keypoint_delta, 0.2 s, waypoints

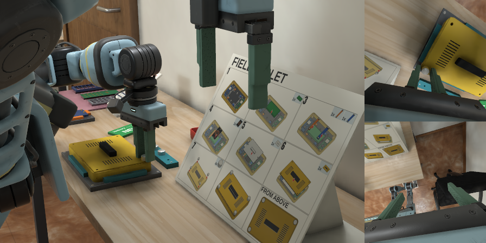R 52 182 696, 0 100 -1, 42 -1 -91, 110. L -99 472 1245, 0 100 0, -64 0 77, 25. Base. Camera 1283, -1 31 95, 100 3 0

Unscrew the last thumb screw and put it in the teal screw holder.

R500500500 L500500500518500509481500491
